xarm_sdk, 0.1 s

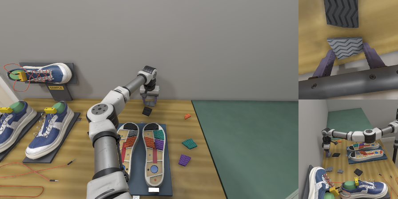R 863 -309 819, 12 -6 -99, 49 87 1, 62. Base. Camera 249 -35 1368, 72 -32 -62, -40 -91 0
arm.set_servo_cartesian([863.3, -308.9, 818.7, 179.7, 8.0, 150.4])
arm.set_gripper_position(478)
base.move(0.0, 0.0, 0.0)

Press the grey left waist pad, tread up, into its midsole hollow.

arm.set_servo_cartesian([860.5, -307.7, 831.7, 180.2, 8.1, 152.5])
arm.set_gripper_position(413)
base.move(0.0, -0.1, 0.0)
